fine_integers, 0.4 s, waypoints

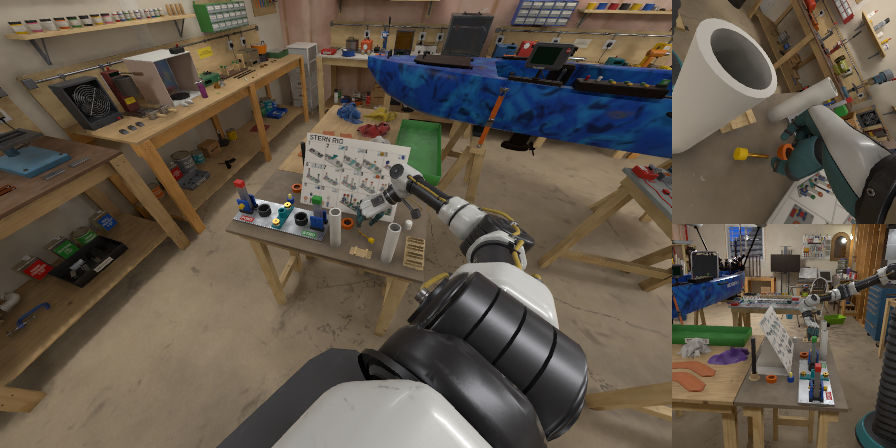R 405 -514 937, 24 0 -97, 40 91 10, 18, tips 15 23 124, 15 70 125, 7 43 74, -10 40 66, -21 39 59. Base. Head -41 47. Camera 51 -59 1546, 51 -45 -73, -66 -75 0
40488,-51444,93749,6176,28325,733,1794,1486,2347,12447,1501,6993,12534,661,4290,7396,-975,4027,6601,-2134,3906,5928,0,0,0,-7205,8170

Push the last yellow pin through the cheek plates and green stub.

36711,-51707,91840,60,27449,-17,1762,1492,2326,12448,1485,6969,12528,656,4297,7350,-977,4016,6555,-2115,3906,5941,4,-4,0,-7175,8176
